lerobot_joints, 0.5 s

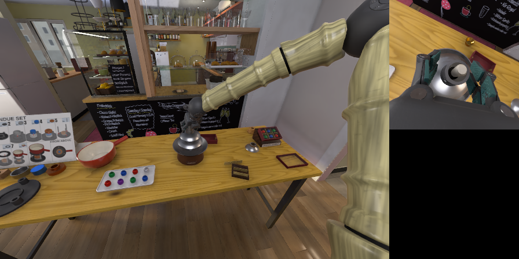R joints 142 25 35 114 83 35 78, 797 -94 1044, 60 10 -79, 17 -99 0, 68. Torso joints 574. Base. Camera 139 -15 1444, 83 -14 -53, -17 -99 0
{"j1.pos": 142.3, "j2.pos": 24.9, "j3.pos": 35.0, "j4.pos": 114.1, "j5.pos": 83.1, "j6.pos": 34.6, "j7.pos": 77.6, "grip.pos": 61, "t1.pos": 574.3, "forward.pos": 0.0, "left.pos": 0.0, "turn_left.pos": 0.0}

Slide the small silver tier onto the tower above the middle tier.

{"j1.pos": 146.1, "j2.pos": 26.6, "j3.pos": 35.3, "j4.pos": 117.3, "j5.pos": 85.5, "j6.pos": 36.1, "j7.pos": 76.3, "grip.pos": 61, "t1.pos": 574.3, "forward.pos": -0.1, "left.pos": 0.0, "turn_left.pos": 0.0}
